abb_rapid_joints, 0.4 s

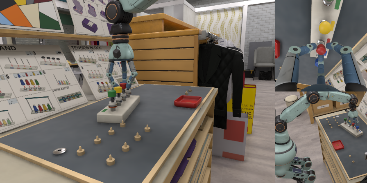R joints 6 41 60 1 68 -1, 612 -65 103, 0 0 -100, 100 -9 0, 31, tips 0 -23 146, 20 12 147, -20 11 147. Torso joints 156. Base. Camera 228 502 221, 48 -85 -21, -87 -49 -4
MoveAbsJ [6.1,41.0,60.2,1.4,67.5,-1.1], vmax, fine, tool0;
g_MoveTo 30.6;
Set_thumb [0.0,-23.0,146.4];
Set_index [20.4,11.8,146.8];
Set_middle [-20.4,11.5,146.9];
Set_torso [156.1];
Set_base [0.0,0.0,0.0];

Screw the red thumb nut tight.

MoveAbsJ [6.1,41.1,60.2,1.4,67.6,-56.7], vmax, fine, tool0;
g_MoveTo 30.3;
Set_thumb [0.0,-22.4,146.2];
Set_index [19.8,11.7,146.7];
Set_middle [-20.5,11.6,146.9];
Set_base [-0.2,0.1,0.0];
